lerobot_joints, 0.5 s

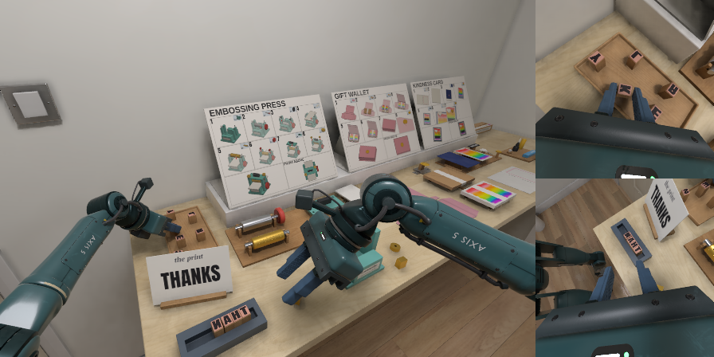R joints 54 49 -51 117 -85 74 -32, 400 -90 153, 0 64 -77, 100 0 -1, 40. L joints 57 12 -27 42 -129 58 -35, 727 172 36, 54 -40 -74, -60 -80 0, 28. Torso joints 384. Base. Camera 119 -13 518, 86 -13 -49, -15 -99 0
{"right_j1.pos": 54.2, "right_j2.pos": 49.4, "right_j3.pos": -51.4, "right_j4.pos": 117.4, "right_j5.pos": -85.3, "right_j6.pos": 74.3, "right_j7.pos": -31.6, "right_grip.pos": 36, "left_j1.pos": 56.9, "left_j2.pos": 12.3, "left_j3.pos": -26.5, "left_j4.pos": 41.9, "left_j5.pos": -128.7, "left_j6.pos": 57.5, "left_j7.pos": -35.0, "left_grip.pos": 26, "t1.pos": 383.7, "forward.pos": 0.0, "left.pos": 0.0, "turn_left.pos": 0.0}

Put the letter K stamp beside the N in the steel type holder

{"right_j1.pos": 54.1, "right_j2.pos": 49.4, "right_j3.pos": -51.4, "right_j4.pos": 117.4, "right_j5.pos": -85.3, "right_j6.pos": 74.3, "right_j7.pos": -31.6, "right_grip.pos": 36, "left_j1.pos": 57.0, "left_j2.pos": 12.2, "left_j3.pos": -26.6, "left_j4.pos": 41.5, "left_j5.pos": -128.6, "left_j6.pos": 57.3, "left_j7.pos": -35.6, "left_grip.pos": 13, "t1.pos": 383.7, "forward.pos": 0.0, "left.pos": 0.2, "turn_left.pos": 0.0}
